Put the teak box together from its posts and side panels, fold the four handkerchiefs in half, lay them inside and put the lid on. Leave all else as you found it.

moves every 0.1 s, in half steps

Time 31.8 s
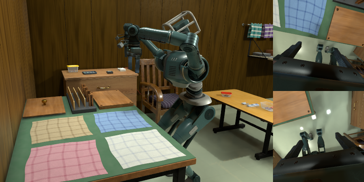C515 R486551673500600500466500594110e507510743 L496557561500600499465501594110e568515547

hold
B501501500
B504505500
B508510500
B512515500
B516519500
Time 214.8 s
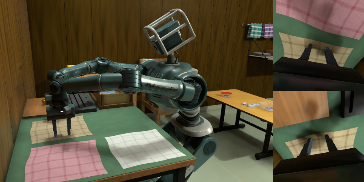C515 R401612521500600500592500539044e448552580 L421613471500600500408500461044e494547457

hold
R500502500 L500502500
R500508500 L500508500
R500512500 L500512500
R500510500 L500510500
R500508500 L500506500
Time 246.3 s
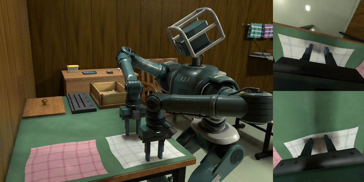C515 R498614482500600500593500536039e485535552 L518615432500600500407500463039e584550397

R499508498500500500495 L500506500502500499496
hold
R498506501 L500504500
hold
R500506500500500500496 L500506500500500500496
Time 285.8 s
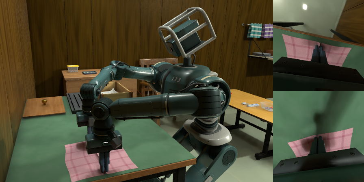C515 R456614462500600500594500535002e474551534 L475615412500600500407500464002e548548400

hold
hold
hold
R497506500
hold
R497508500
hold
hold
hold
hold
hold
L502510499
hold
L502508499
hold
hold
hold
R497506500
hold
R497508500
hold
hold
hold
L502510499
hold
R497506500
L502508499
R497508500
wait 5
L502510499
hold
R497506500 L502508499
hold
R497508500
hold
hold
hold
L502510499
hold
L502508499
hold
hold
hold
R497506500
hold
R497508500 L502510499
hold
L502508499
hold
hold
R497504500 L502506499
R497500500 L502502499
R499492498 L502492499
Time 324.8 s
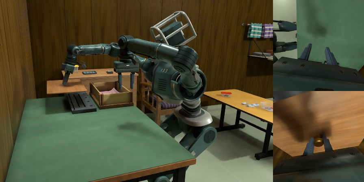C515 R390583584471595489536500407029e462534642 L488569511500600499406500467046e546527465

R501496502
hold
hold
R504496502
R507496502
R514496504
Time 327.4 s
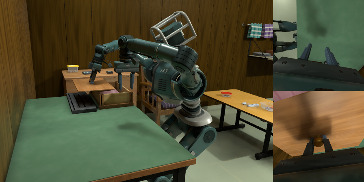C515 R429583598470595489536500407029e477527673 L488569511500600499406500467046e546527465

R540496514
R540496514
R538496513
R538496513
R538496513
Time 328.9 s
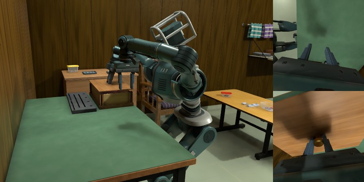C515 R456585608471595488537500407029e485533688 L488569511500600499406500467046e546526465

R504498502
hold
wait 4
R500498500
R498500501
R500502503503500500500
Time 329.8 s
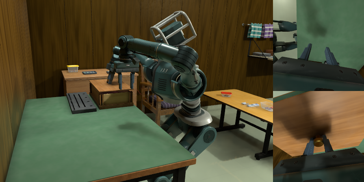C515 R456585608471595488537500407029e486534689 L488569511500600499406500467046e546526465

R500504503
R500504503
R501502502
R500502500
R500504500
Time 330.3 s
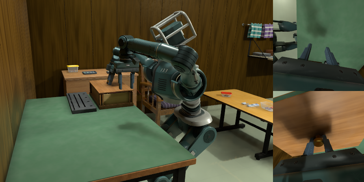C515 R456587609471595489537501407029e485534688 L488569511500600499406500467046e546526465

R500504500
R503502500
R502502499
R500504500
R500504500
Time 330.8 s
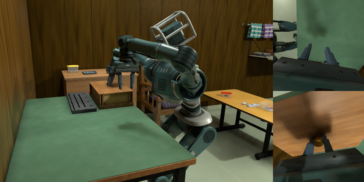C515 R456589609471595489537501407029e485535688 L488569511500600499406500467046e546526465

R501504502
R501506502
R501508502
R500498500500500500500
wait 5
R500500500502500499500
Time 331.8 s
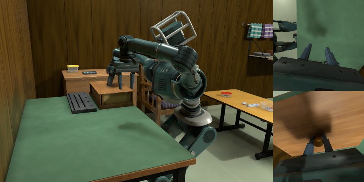C515 R456589609470595489537501407029e485535689 L488569511500600499406500467046e546526465

R500502500
R500504500
R500506500
R500508500
R500510500
R500512500
hold
R500514500
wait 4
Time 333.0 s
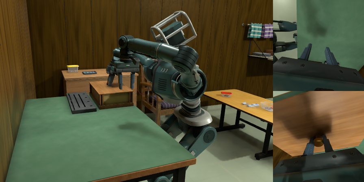C515 R456589609470595489537501407029e485535689 L488569511500600499406500467046e546526465

R500510500502500499527
R500504500
hold
hold
hold
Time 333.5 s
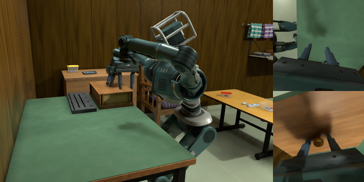C515 R456589609471595490537501407056e484535688 L488569511500600499406500467046e546526465

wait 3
R502494499
R503486500500500500509
R504468502
R507454505500500500513
R503442507
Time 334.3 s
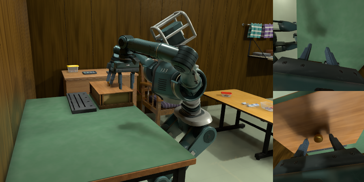C515 R457583609471595490537501407074e486534689 L488569511500600499406500467046e546526465

R496436511500500500513
R487436516e515484503
R481438518500500500515
R477438519
R477440519500500500512
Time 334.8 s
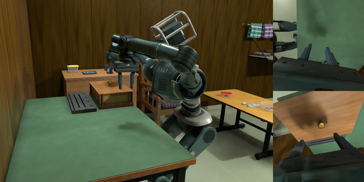C515 R454567613471595490537501407099e489530689 L488569511500600499406500467046e546526465

R480446519
R483452517500500500503
R486466511
R492480506
R497490503
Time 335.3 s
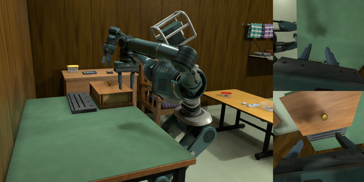C515 R449555617471595490537501407110e490529689 L488569511500600499406500467046e546526465

hold
hold
hold
hold
hold
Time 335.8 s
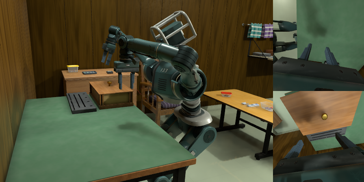C515 R449554617471595490537501407110e490529689 L488569511500600499406500467046e546526465

hold
hold
hold
hold
hold
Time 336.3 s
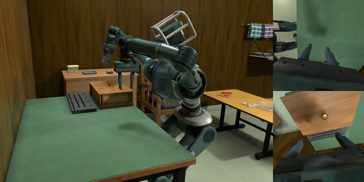C515 R449554617471595490537501407110e490529689 L488569511500600499406500467046e546526465

done
